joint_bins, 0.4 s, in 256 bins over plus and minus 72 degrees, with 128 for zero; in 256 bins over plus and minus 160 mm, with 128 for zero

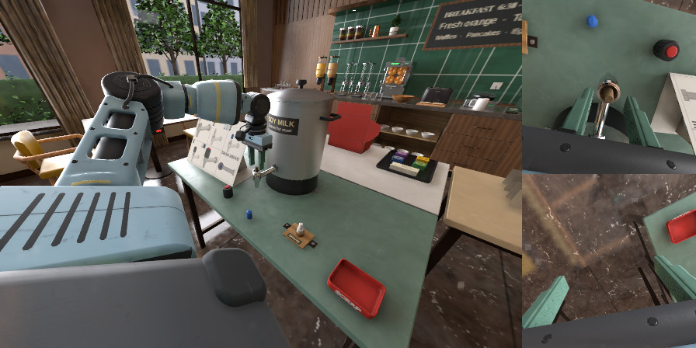R joints 154 27 -83 93 -59 109 -108, 448 -113 355, 0 0 -100, 0 100 0, 110. L joints 13 116 9 84 115 -82 12, 459 584 174, 0 1 -100, -23 97 1, 40. Torso joints 331. Camera 184 78 475, 43 74 -51, 86 -50 0

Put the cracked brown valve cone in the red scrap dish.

128 128 128 128 128 128 128 255 126 127 128 129 127 130 128 93 128
